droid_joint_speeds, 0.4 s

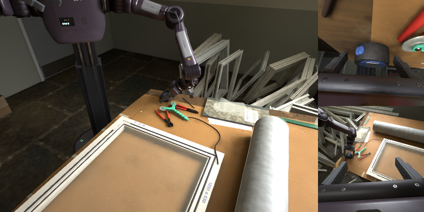R joints 96 61 -53 126 -63 25 -75, 410 -38 553, 26 78 -57, 95 -30 1, 110. L joints 68 61 -122 62 -71 47 -48, 268 422 21, -46 -54 -71, 76 -65 0, 106. Torso joints 797. Camera 1202 106 649, -78 23 -58, 29 96 0

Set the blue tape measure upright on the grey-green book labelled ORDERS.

[0.00, 0.00, 0.00, 0.00, 0.00, 0.00, 0.00, 0.00, 0.00, -0.01, -0.01, 0.00, -0.01, 0.00, -0.02, 0.53, 0.000]
